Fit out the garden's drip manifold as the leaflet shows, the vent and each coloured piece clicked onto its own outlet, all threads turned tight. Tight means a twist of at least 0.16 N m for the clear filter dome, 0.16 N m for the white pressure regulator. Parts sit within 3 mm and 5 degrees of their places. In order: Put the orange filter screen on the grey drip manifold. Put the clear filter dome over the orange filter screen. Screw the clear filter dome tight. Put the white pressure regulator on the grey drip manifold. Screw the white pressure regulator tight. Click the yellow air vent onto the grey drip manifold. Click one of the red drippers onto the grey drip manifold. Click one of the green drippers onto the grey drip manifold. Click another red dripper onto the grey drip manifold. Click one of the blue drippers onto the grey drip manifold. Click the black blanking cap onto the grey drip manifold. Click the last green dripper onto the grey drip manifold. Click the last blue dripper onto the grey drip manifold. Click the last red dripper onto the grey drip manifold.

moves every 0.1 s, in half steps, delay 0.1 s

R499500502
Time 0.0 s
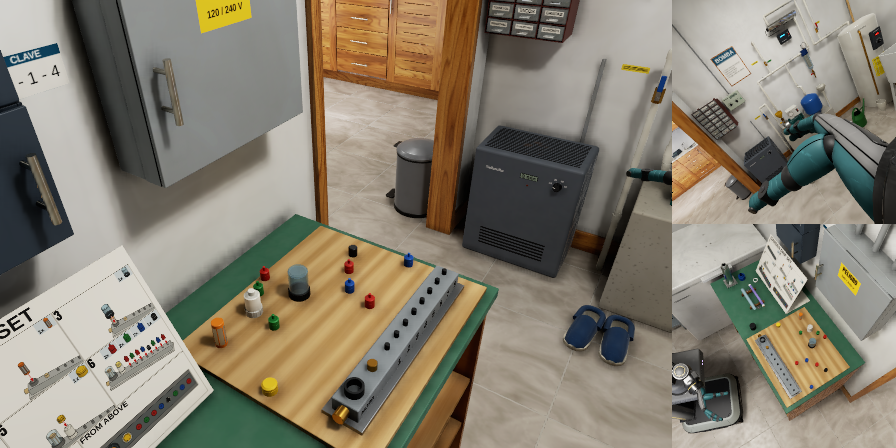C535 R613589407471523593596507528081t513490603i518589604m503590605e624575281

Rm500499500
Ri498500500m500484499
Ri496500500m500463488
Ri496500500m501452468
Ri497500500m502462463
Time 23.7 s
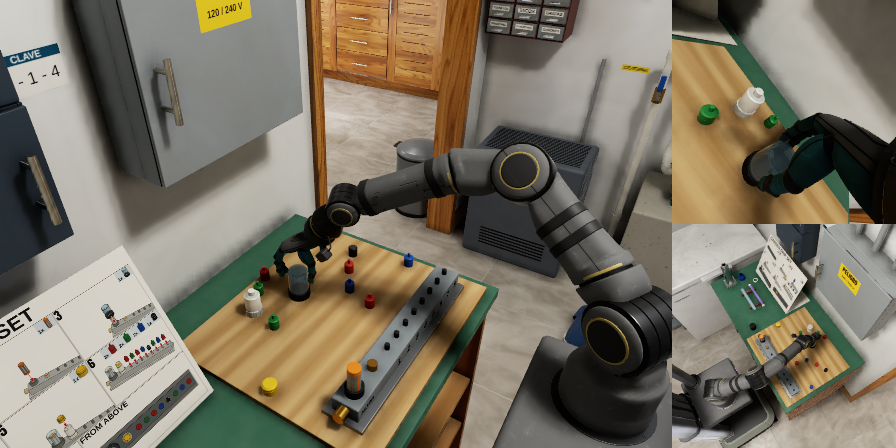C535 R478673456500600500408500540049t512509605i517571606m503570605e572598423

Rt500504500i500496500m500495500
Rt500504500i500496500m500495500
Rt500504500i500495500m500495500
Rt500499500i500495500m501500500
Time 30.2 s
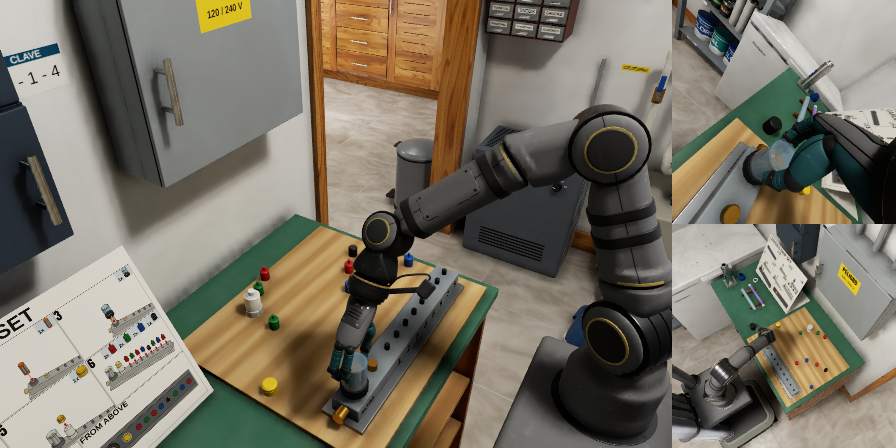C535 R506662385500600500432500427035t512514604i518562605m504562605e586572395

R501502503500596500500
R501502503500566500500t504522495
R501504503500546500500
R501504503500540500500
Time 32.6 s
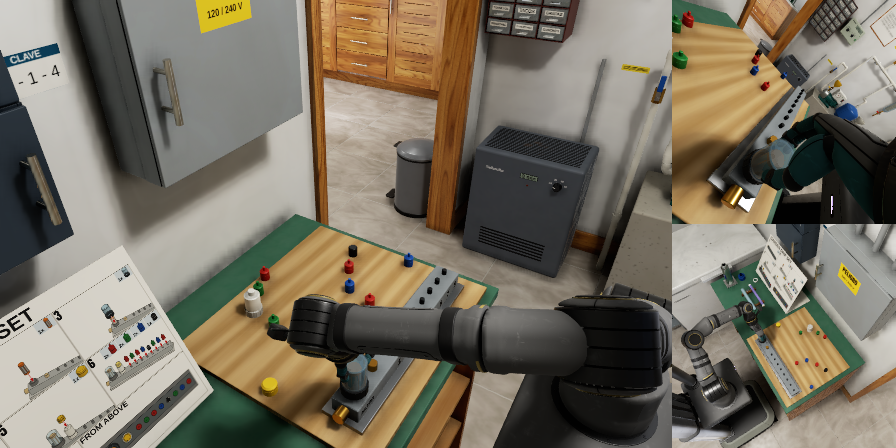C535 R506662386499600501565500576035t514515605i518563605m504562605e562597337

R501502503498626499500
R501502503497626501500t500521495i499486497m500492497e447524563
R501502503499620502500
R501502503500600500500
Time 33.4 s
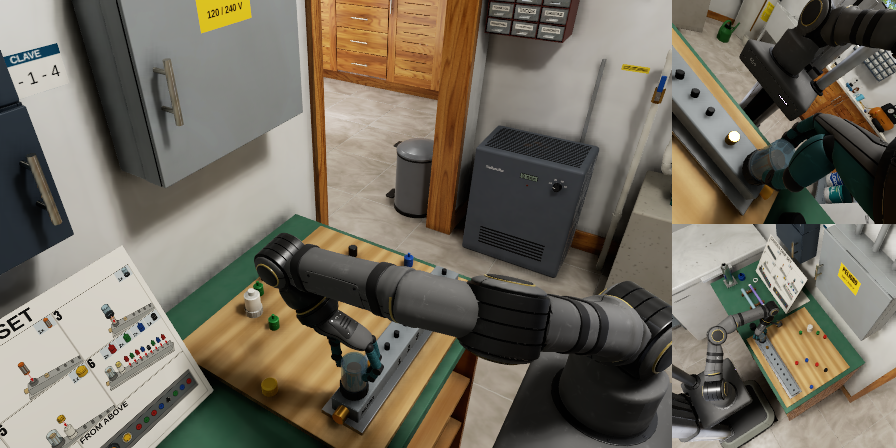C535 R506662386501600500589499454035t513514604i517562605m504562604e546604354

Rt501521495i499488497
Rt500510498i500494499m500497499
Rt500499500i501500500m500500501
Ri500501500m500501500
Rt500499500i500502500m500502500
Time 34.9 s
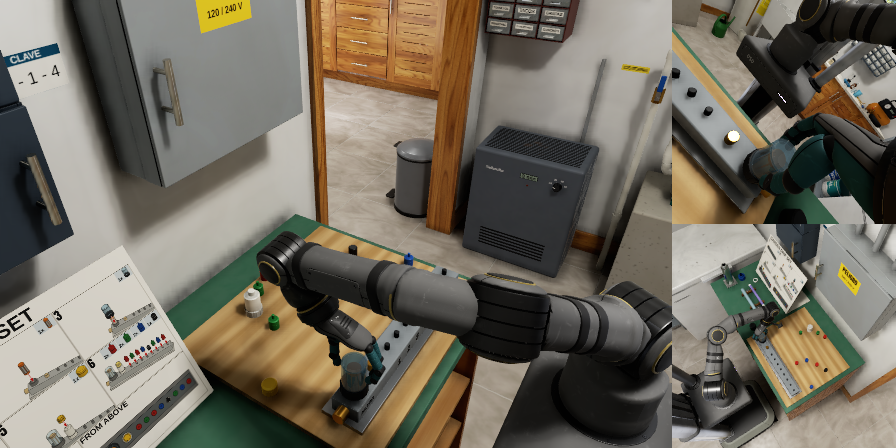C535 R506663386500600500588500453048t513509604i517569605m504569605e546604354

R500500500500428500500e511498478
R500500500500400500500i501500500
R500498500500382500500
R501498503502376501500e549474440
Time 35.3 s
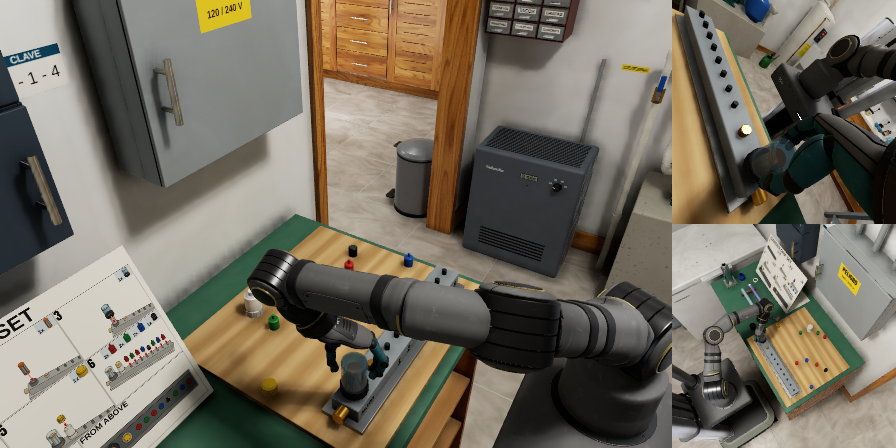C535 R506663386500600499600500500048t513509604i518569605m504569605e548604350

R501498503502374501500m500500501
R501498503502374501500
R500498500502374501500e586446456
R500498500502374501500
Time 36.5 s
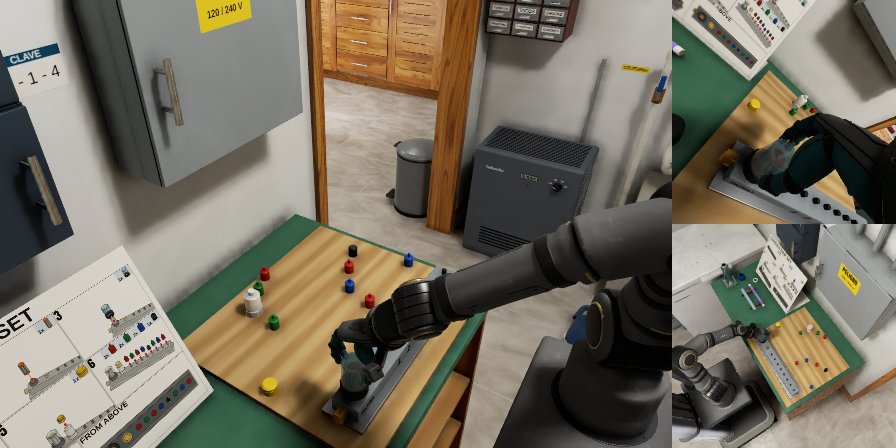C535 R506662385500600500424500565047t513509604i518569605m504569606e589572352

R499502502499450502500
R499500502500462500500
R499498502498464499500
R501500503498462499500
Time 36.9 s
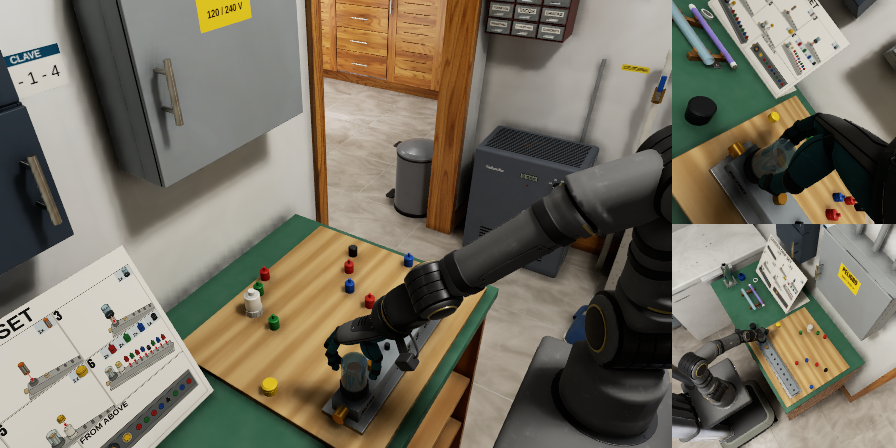C535 R506662385500600501406500535047t513509604i518569605m504569606e593568368

R502502501498462499500
R501500503500464500500e502500518
R501498503500464500500
R499498502500462500500
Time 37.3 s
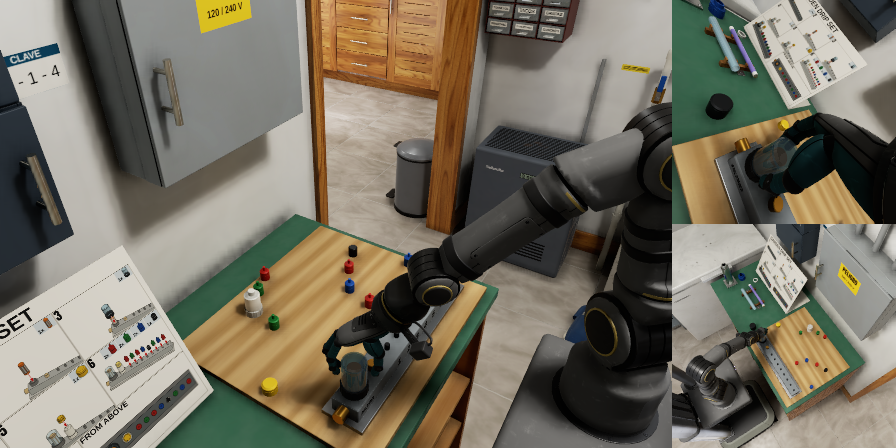C535 R507663386501600500401501514047t513509604i518569605m504569606e593566378

R496494500499458502500e497504512
R497496503499460502500
R498498499499462502500
R499498502500458500500
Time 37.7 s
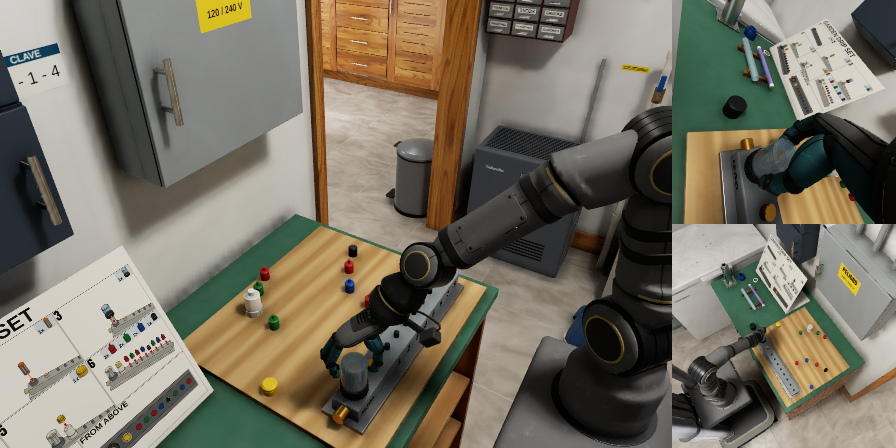C535 R506663385500600500401500488047t513509604i518569605m504569606e593568379

R499500502500430500500
R501500503500398500500e467520588
R500500504499380502500
R501500503500374500500
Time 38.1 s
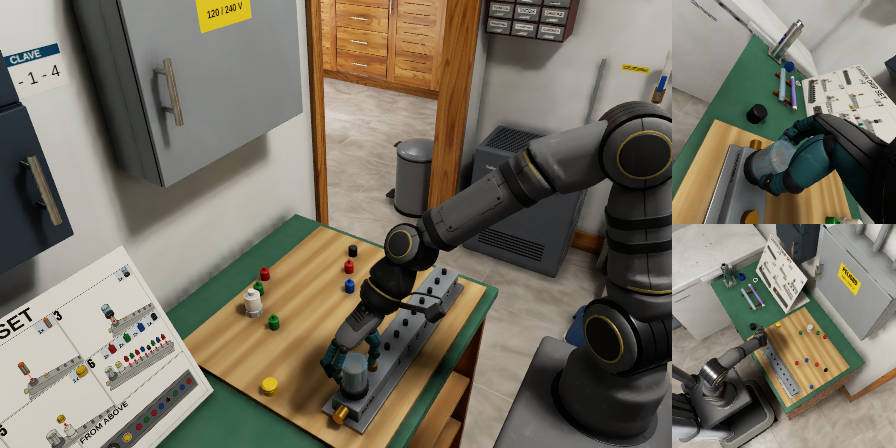C535 R506662385500600500418500442047t513509604i518569605m504569606e589570389

R501500503500376500500
R501500503501376498500
R500500504501376498500
R499500504501374498500
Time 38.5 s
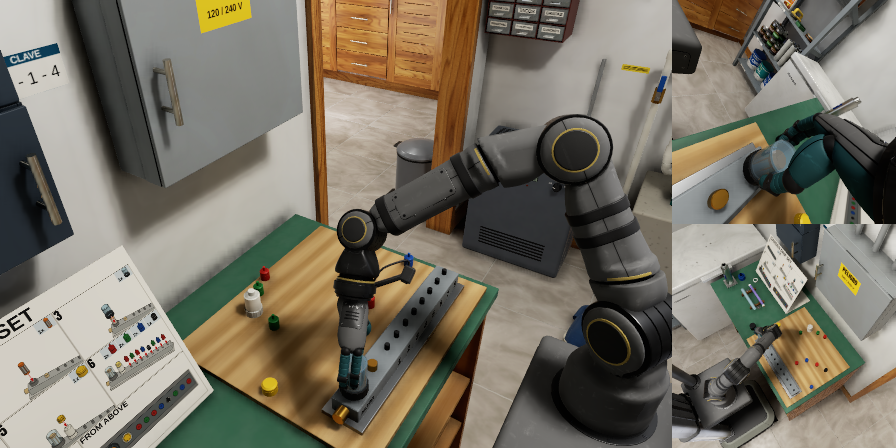C535 R506662385500600500486500401047t513509604i518569605m504569606e579579406

R499500502500376500500
R500500500500376500500
R500500500500376500500
R498498499503380499500
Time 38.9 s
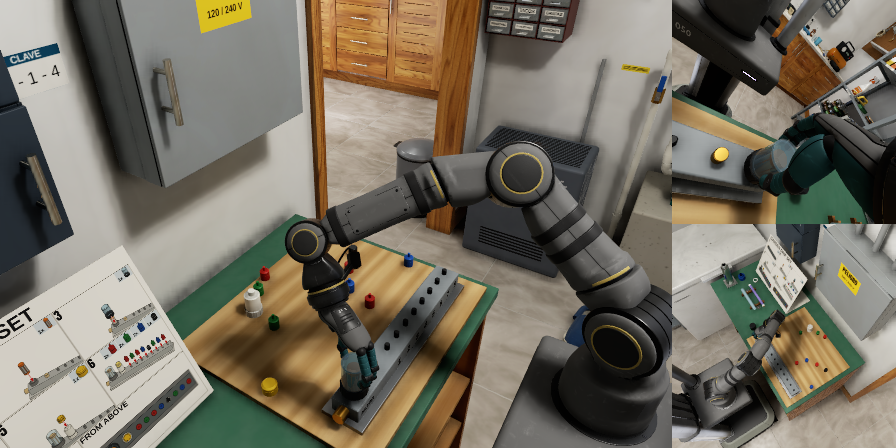C535 R506663386500600499562500422047t513509604i518569605m504569606e564591410

R498498499503400499500
R499498497502426501500
R501498498500458500500
hold
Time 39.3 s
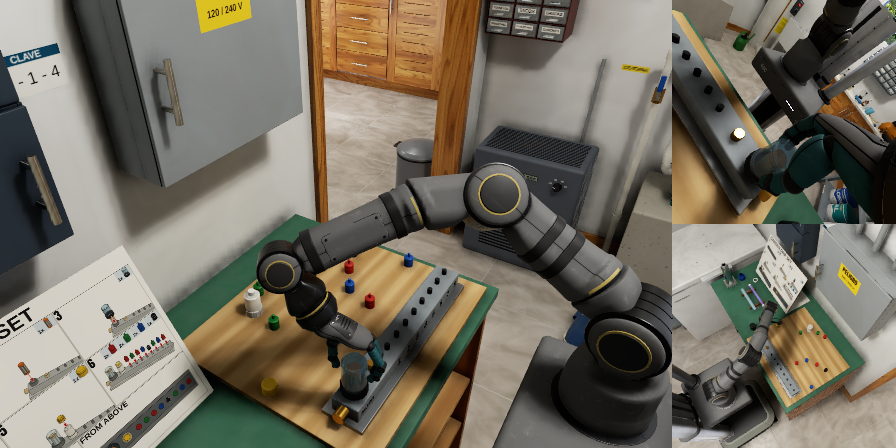C535 R506663386500600500596500471047t513509604i518569605m504569606e555597405

hold
Rt500501500i500499500m500499500
Rt500505500i500495500m500495500
hold
Rt500505500i500495500m500494500
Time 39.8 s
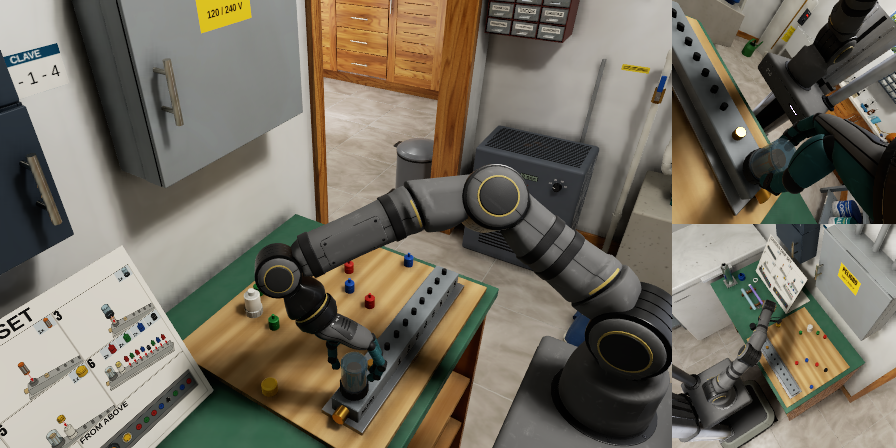C535 R506663386500600500597499474043t513511604i518567605m504566606e554597404

Rt500504500i500495500m500494500
Rt500499500i500498500m500494500
Rt500505500i499497500m500498499
Rt500514498i499492499m500496498
Rt501523495i499487497m500494497
R499500502500514500500t501519496i500489498m500494498
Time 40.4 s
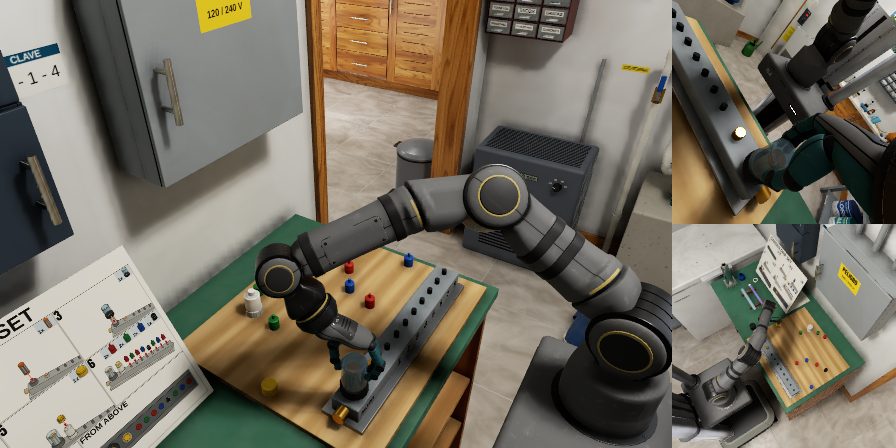C535 R506663386500600500597500474036t513514605i518563605m504563605e554597404

R501498503500538500500t501520495i500487497m500492498
R502498501500572500500
R502500501500600500500
R502500501500618500500t502522495i499486497m500491498
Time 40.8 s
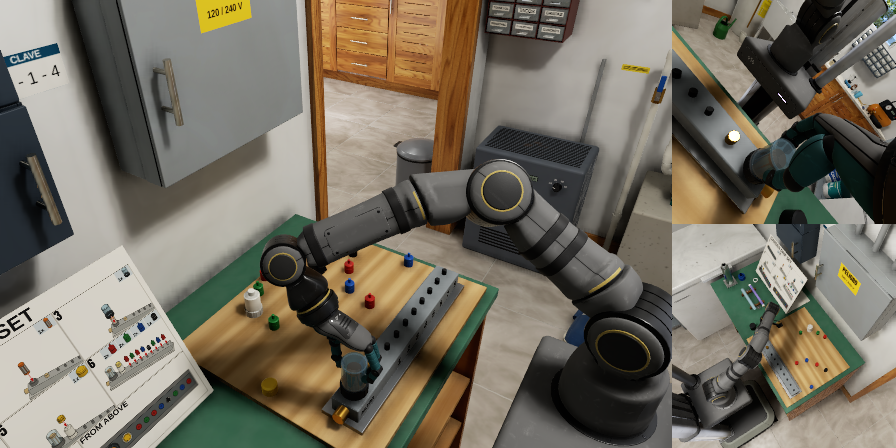C535 R506663386500600500584500446035t512515604i519562605m503562605e556596406

R502498501500624500500
R502498501499626502500t503523495
R500498500499626502500
R500498500499626502500
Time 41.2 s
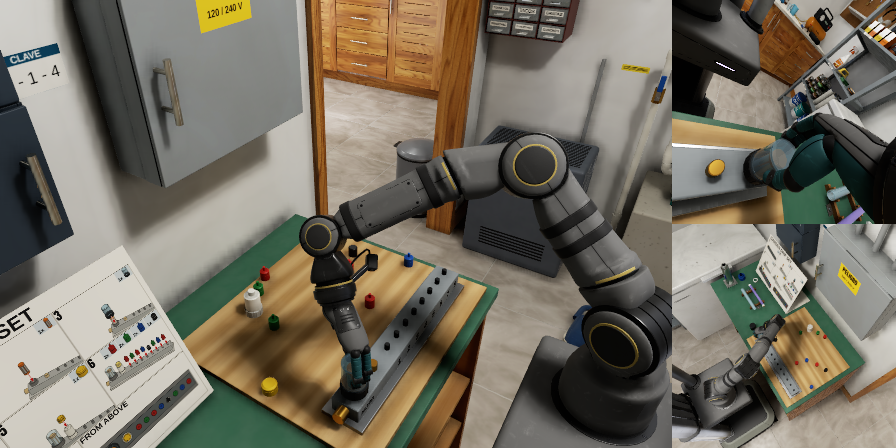C535 R506663386500600500520500402035t512515604i519562605m503562605e568588410

R500500500498626499500
R502500501498626499500
R502500501500626500500
R502500501502626501500
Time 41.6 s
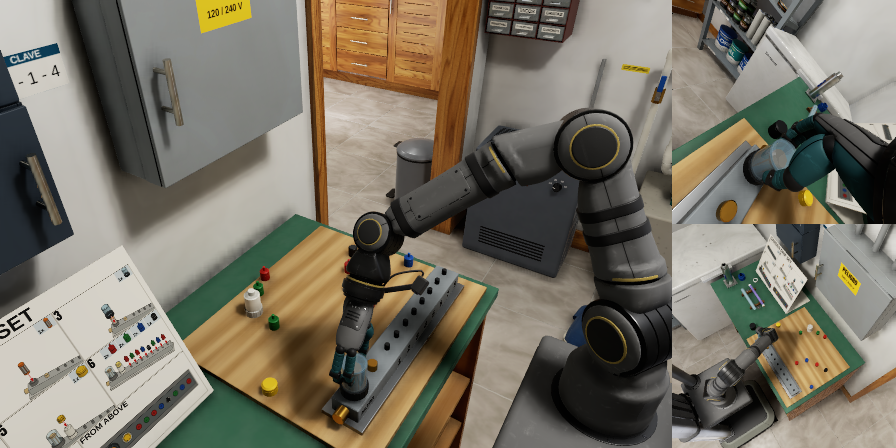C535 R506663385500600500442500419035t512515605i518562605m503562606e583576403

R502500501500626500500
R501500503500604500500
R502500501500572500500
R502500501500544500500
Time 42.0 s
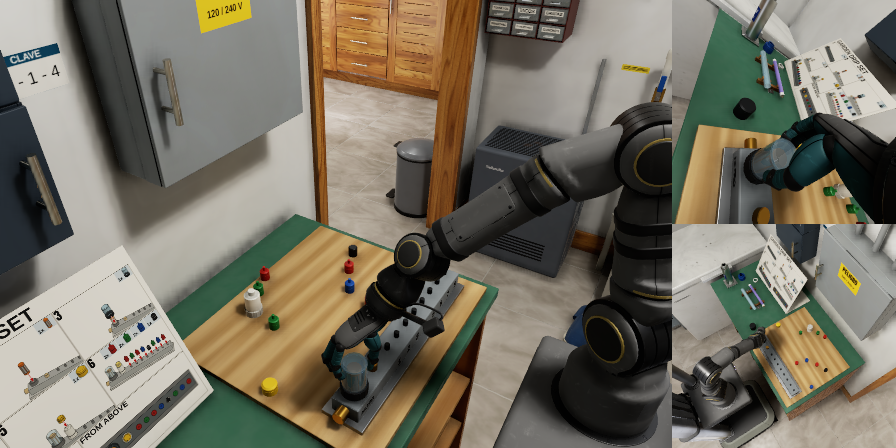C535 R506663386500600500402500479035t512515605i519563605m503562606e591568384

R502500501500534500500
R502500501500530500500t503522494i498485496m501491497
R502500501501530498500
R502500501501530498500
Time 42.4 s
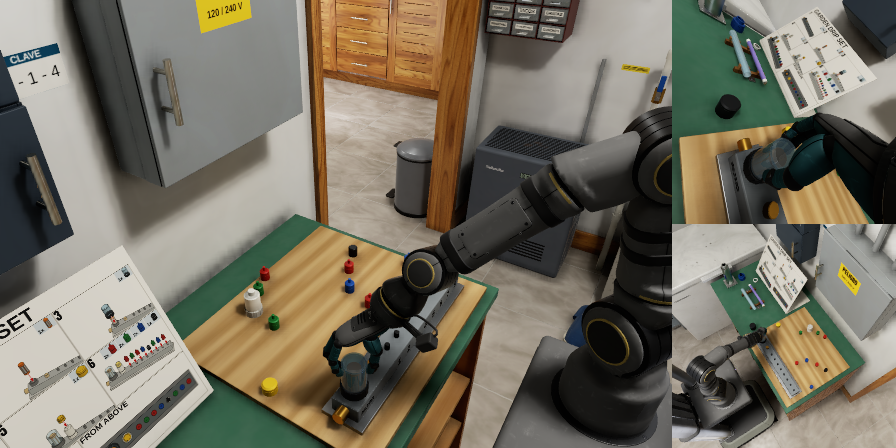C535 R506663386500600499400500503035t513516605i518563605m503562606e593567378

R501500498501532498500
R501500498500532500500
R502500501500536500500
R502500501503538499500
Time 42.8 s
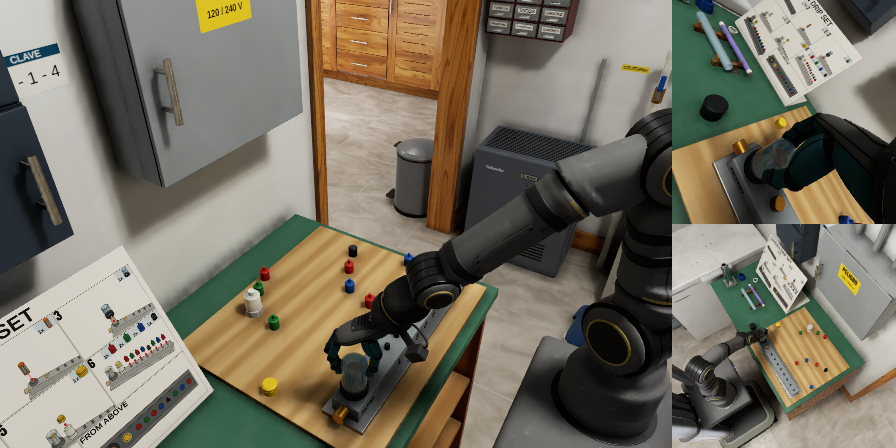C535 R506663386500600499403500525035t513516604i517563605m503563605e593567376

R500500500503538499500
R500498500503538499500
R500498500502538501500
R500500500503556499500t501521495
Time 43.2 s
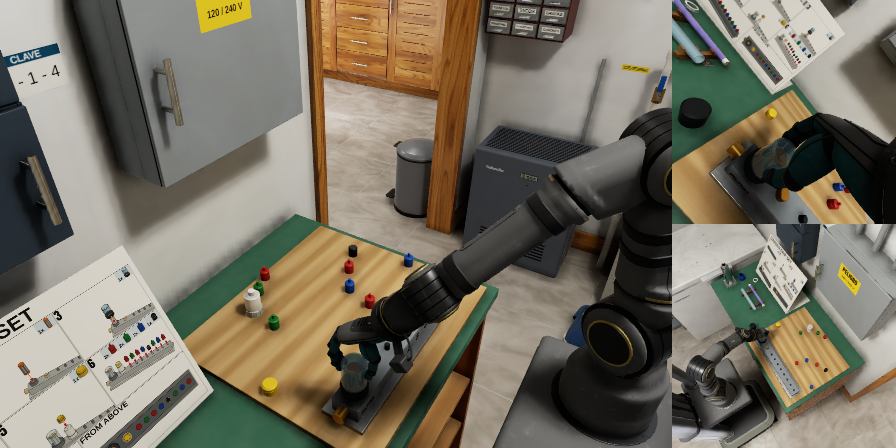C535 R506663386500600499412500548035t513516604i517563605m503563605e592567377

R499500502501586498500
R499498502501612498500e415530570
R499498502503622499500
R499500502503626499500
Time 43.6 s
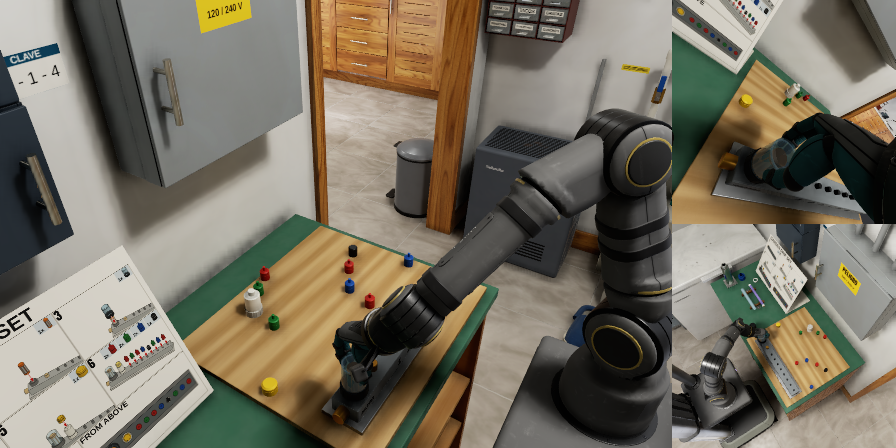C535 R506663386500600499452501588035t513516605i517563605m503563605e584570385

R500500500503626499500
R502500501501626498500e409560514
R502500501501626496500
R501500503501626496500
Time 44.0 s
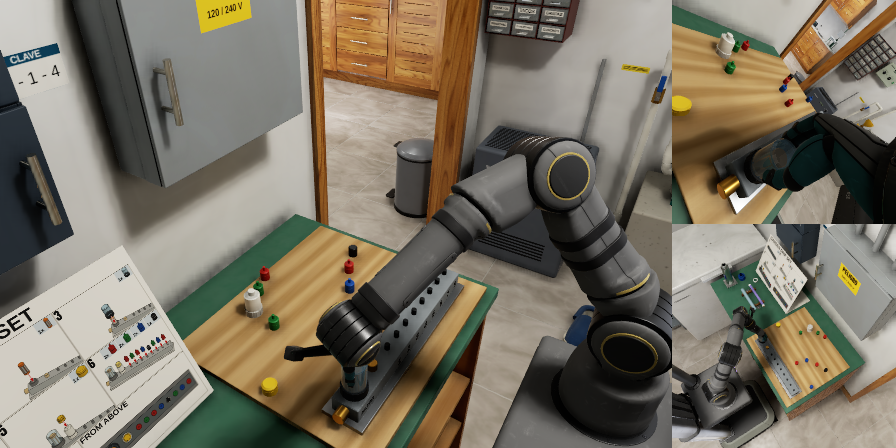C535 R506663386499600499532501595035t513515605i517563605m503562605e566579391

R502500501501626496500e449540478
R502500501501616498500e464524465
R502500501500598500500e479510451
R502500501500582500500e485506434
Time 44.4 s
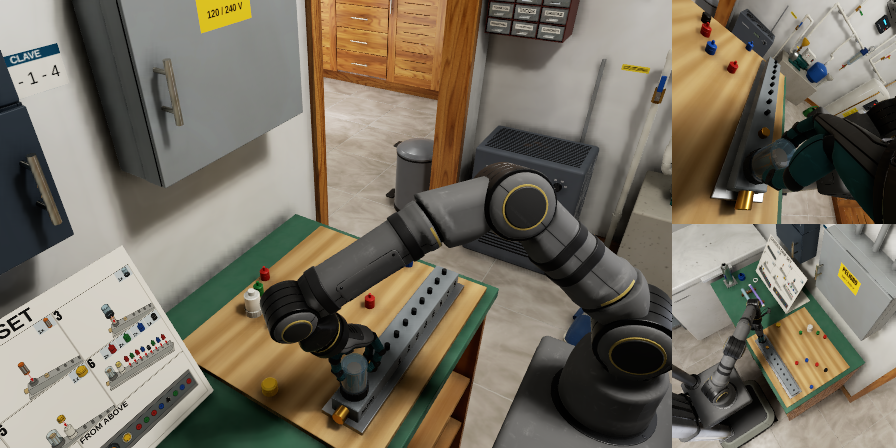C535 R506663386500600500590500544035t513515605i517563605m503562605e555587388

R502500501501576498500e485508417
R502500501500576500500e483516407
R502500501500578500500e479530406
R502500501500578500500e476546407
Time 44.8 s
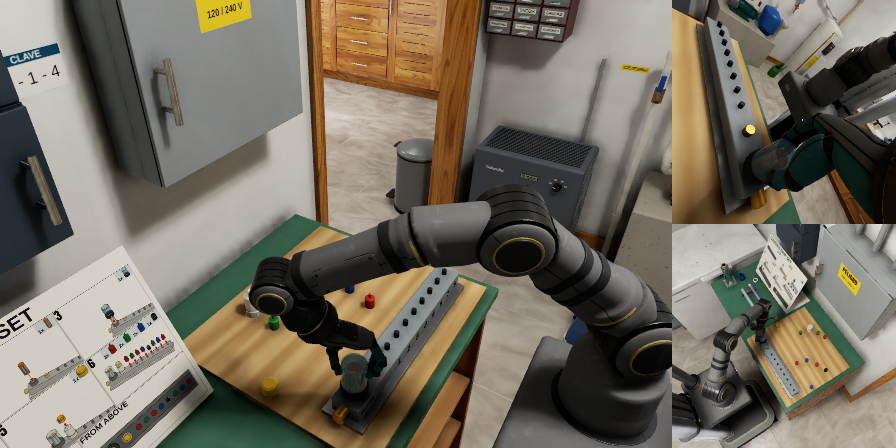C535 R506664386501600500600499495035t513515605i517562605m503562605e552589374

R501500503500572500500e474564413
R501500503500562500500e474574423
R499498502499540502500e482558448
hold
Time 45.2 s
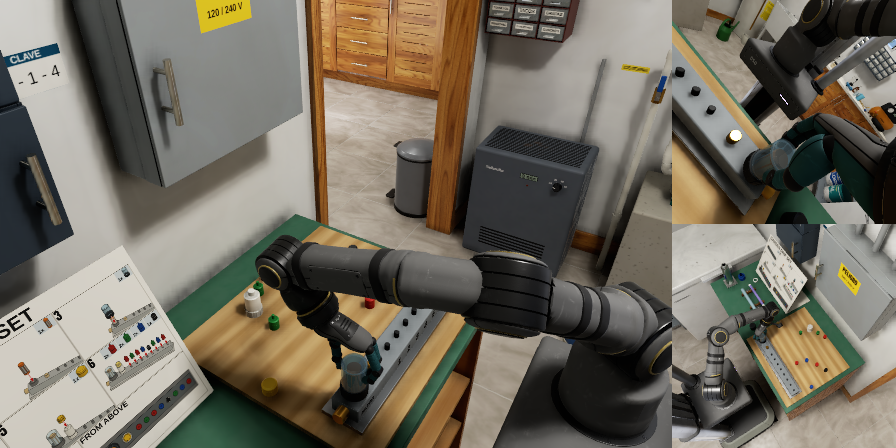C535 R506663386500600500588500452035t512515605i517562605m503562605e548599358

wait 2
Rt501517496i500489498m501494499
Rt500506499i500496499m500498499
Rt500499500i500501500m500501500
Rt500499500
Rt500498500i499501500m500501500
Rt500498500i499502500m500502500
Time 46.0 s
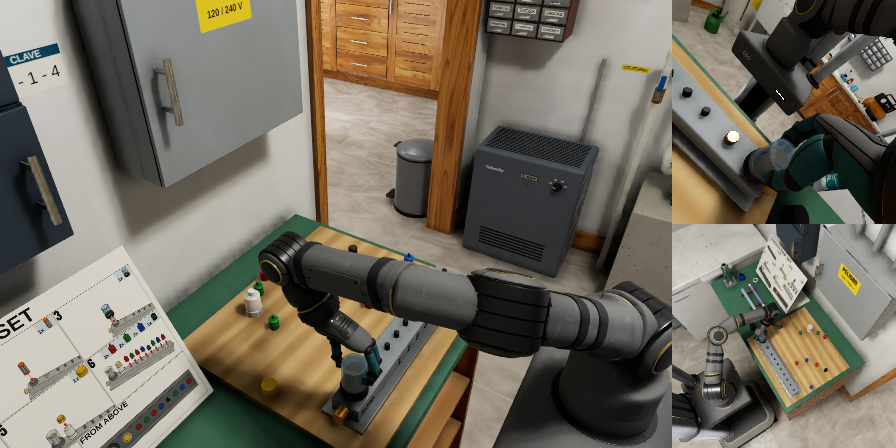C535 R506663386500600500586500449039t513513605i518565605m503564606e546603355

Rt500494500i500505500m500506500
Rt500496500i500506500
Rt500498500i500504500
Ri500501500m500501500
hold
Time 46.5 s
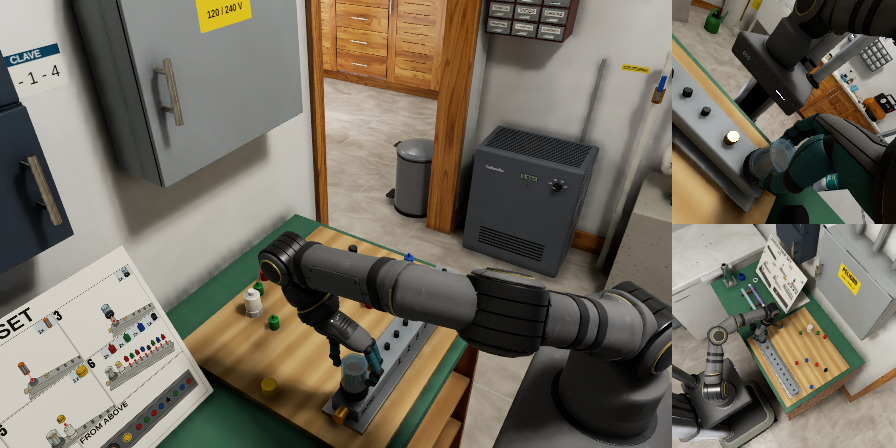C535 R506663386500600500586500449048t513509605i517570605m503569606e546603355

hold
R502498501500496500500
R502498501500476500500
R501500503500448500500
R499500502500416500500
R499500502500392500500
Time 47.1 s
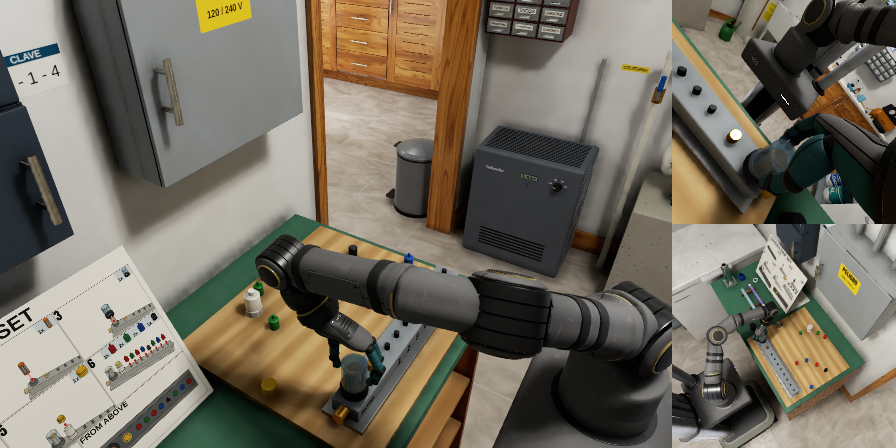C535 R506663386500600500592500462048t513509605i517570605m503569606e547603354

R500498500502378501500
R502498501502372501500e553476435
R500498500502372501500
R501498503500372500500
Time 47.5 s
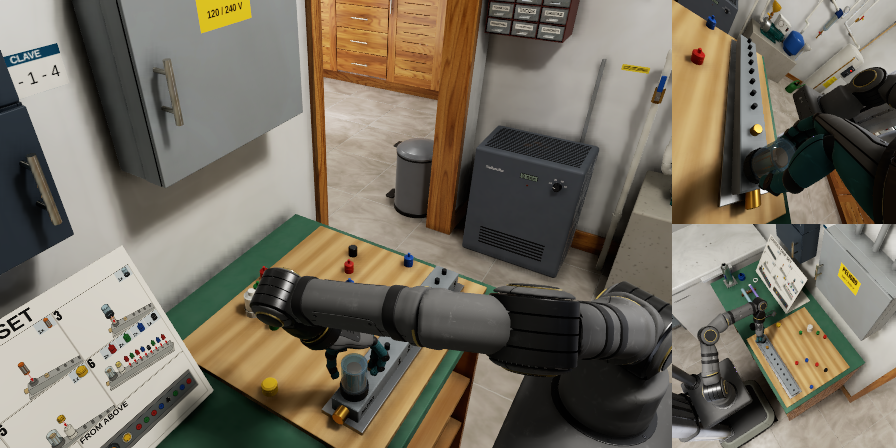C535 R506664386500600500594501534048t513509605i517570605m503569606e553600345

R501498503502372501500
R502498501502372501500
R500498500502372501500
R500498500502372501500
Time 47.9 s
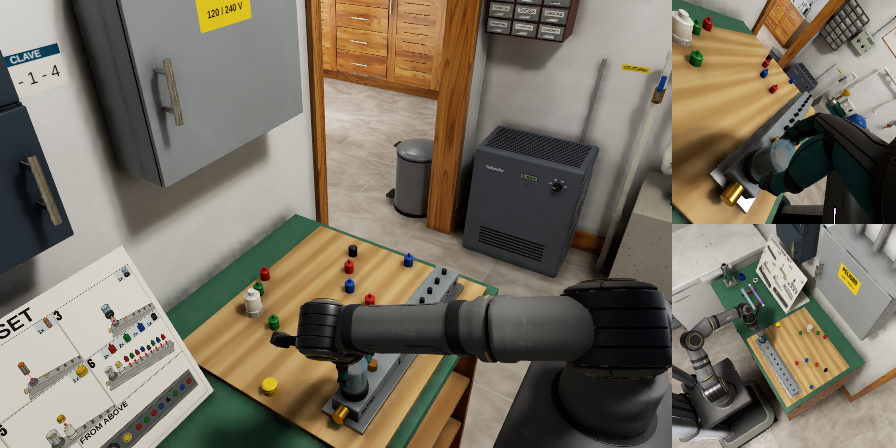C535 R506663386500600499539501592048t513509605i517570605m503569606e569590337

R502500501502372501500
R502502501500372500500
R502502501500374500500
R502502501500374500500
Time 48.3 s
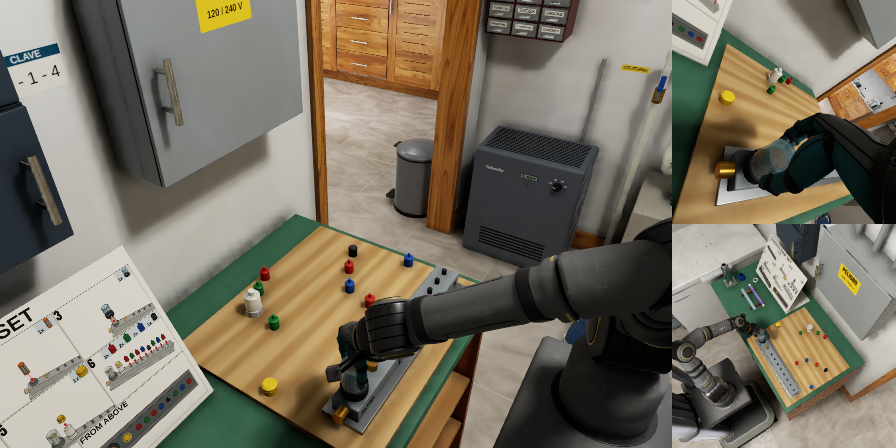C535 R506663386500600500458500591048t513509605i517570605m503569606e585577345

R502502501500380500500
R502502501498386499500
R501500503498388499500e524498712
R500500504497388501500e526536734
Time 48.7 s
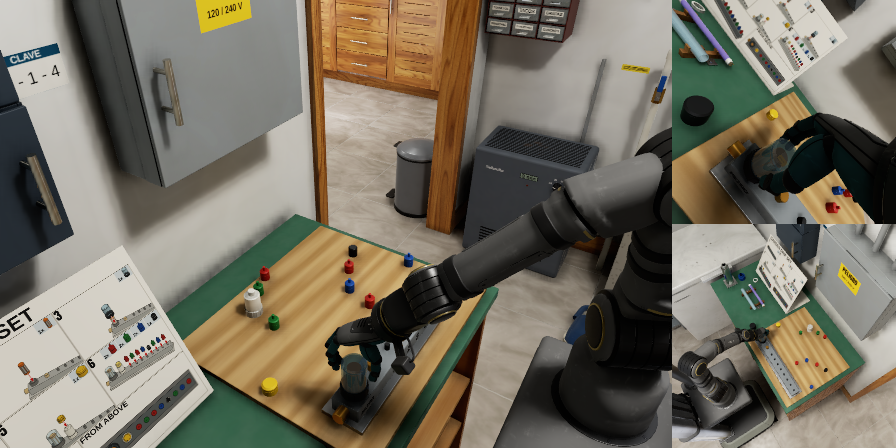C535 R506663385501600501406500534048t513509605i517570605m503569606e592568372

R500500506499386502500e521580736
R500500504500382500500e511620717
R499500502500378500500
R500500500498374499500e465656639
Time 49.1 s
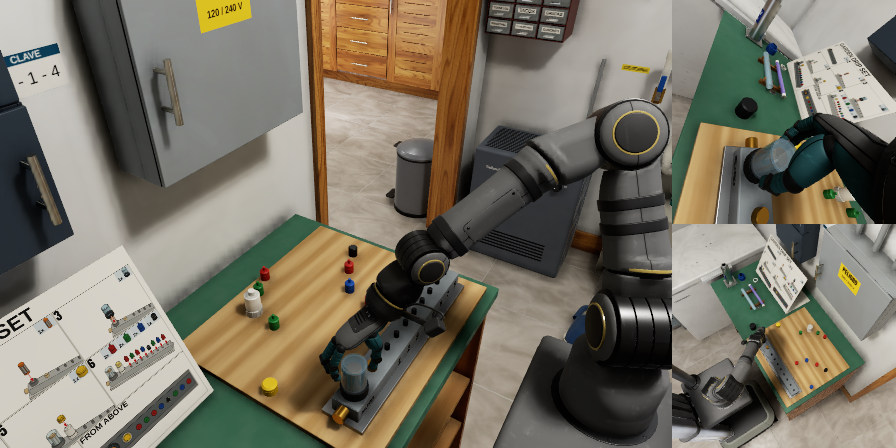C535 R506663386500600501407500462048t513509605i517570605m503569606e596579414

R499500502498374499500
R499500502498374499500
R500500500500372500500e402572504
R500500500501372498500e392538475
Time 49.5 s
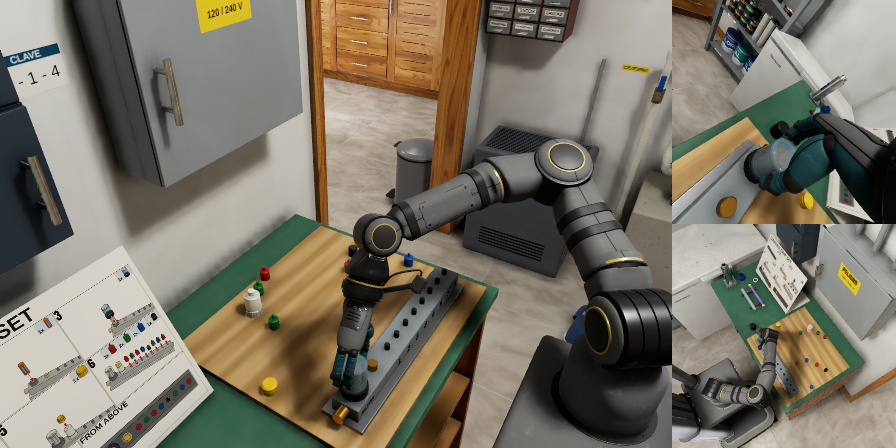C535 R506663386500600500464500407048t513509605i517570605m503569606e587606434

R500498500501372498500e392514453
R500496500501374498500e396508442
R500496500500384500500e411496437
R500494500500404500500
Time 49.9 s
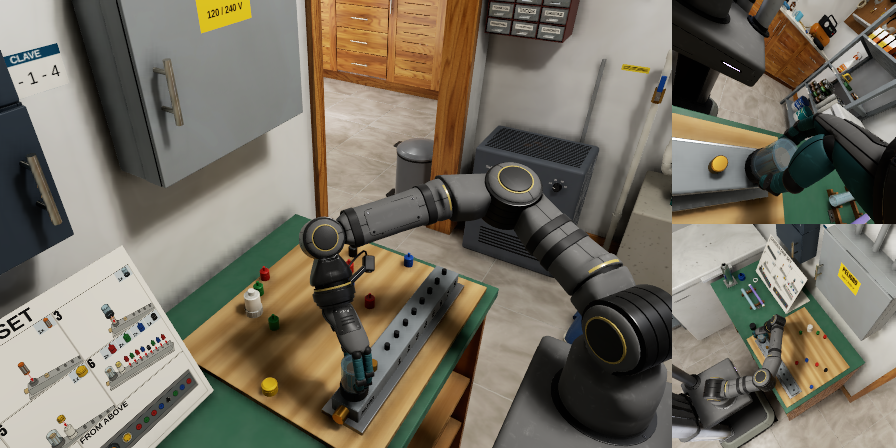C535 R506664386500600500544500410048t513509605i517570605m503569606e567611428

R500494500502434501500e457488457
R500496500502466501500
hold
hold
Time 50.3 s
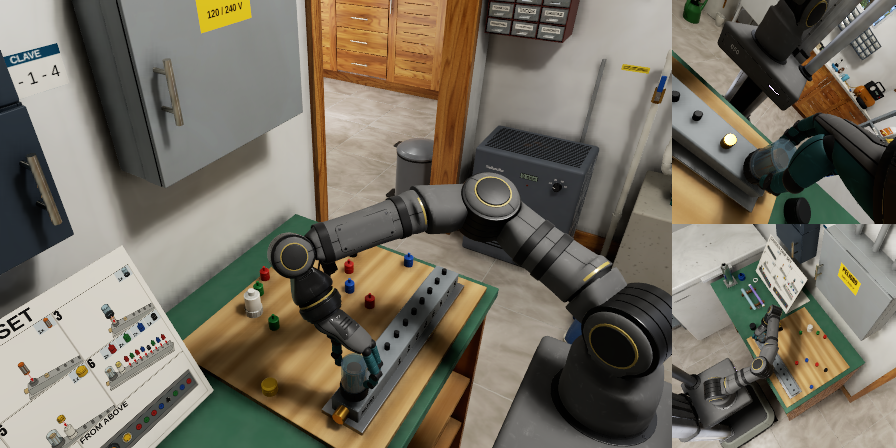C535 R506664386500600499581500441048t513509605i517570605m503569606e558610420

hold
Rt500505500i500495500m500495500
hold
Rt500505500i500495500m500495500
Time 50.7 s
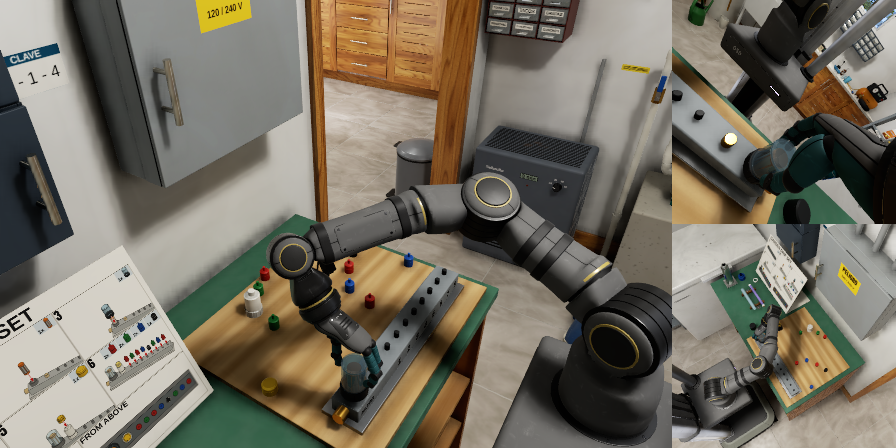C535 R506664386500600500581500441044t513511605i517568605m503567606e558610420

Rt500505500i500495500m500494500
Rt500499500i500495500m500494500
Ri501500500m500497500
Rt500508499i500496500m500498499
Rt501518497i500492498m500496498
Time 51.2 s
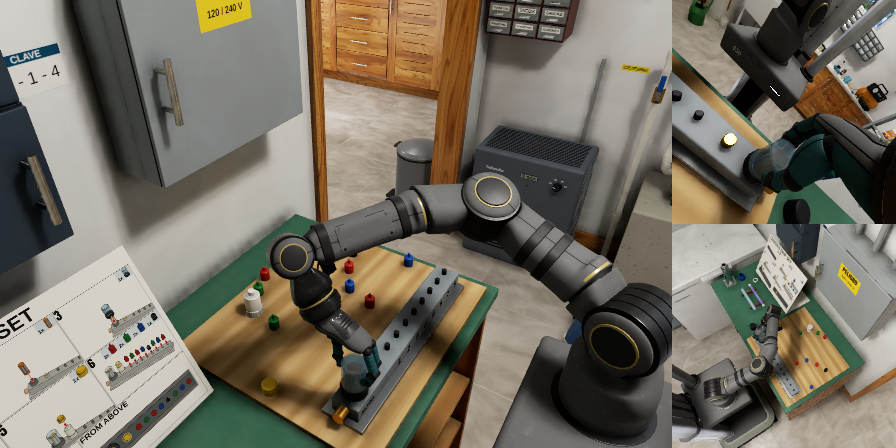C535 R506663386500600500581500441039t513512605i518564605m503562606e558610420

Rt501520496i499488498m501494498
Rm501493497
R502498501500512500500t501519495i499486497m501491497
R502498501500534500500t502520496
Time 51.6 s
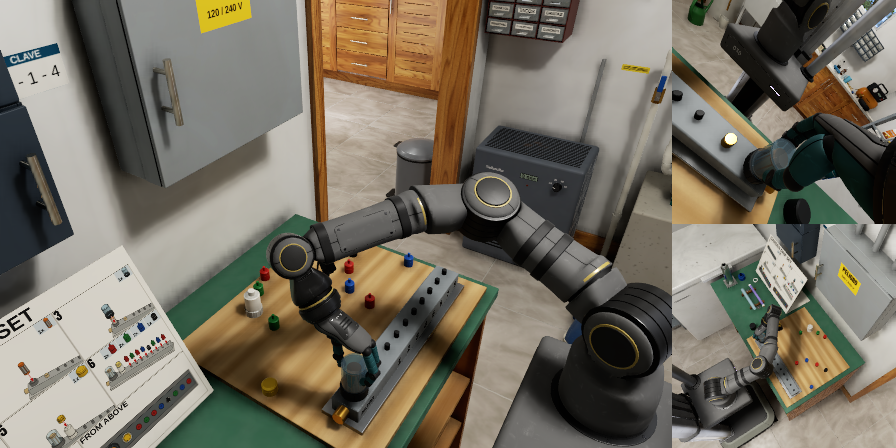C535 R506664386500600500581500441035t513515604i518563605m503562605e558610420

R501498503500566500500t502520495m500491498
R499498502500596500500t502521495
R499498502500616500500t502523495i500486497
R501498503500626500500t502522495e601448533
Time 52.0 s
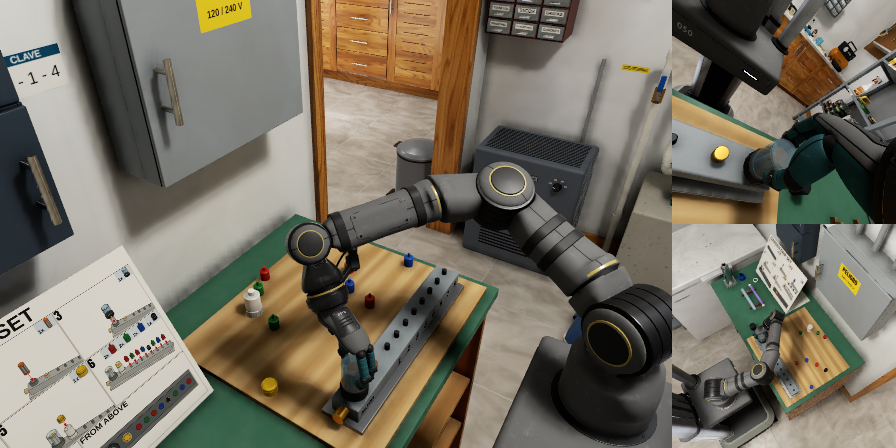C535 R506664386500600501546500411035t513515604i518563605m503562605e565608424

R501498503500628500500
R502498501497630501500
R500498500497630501500
R502498501499628502500
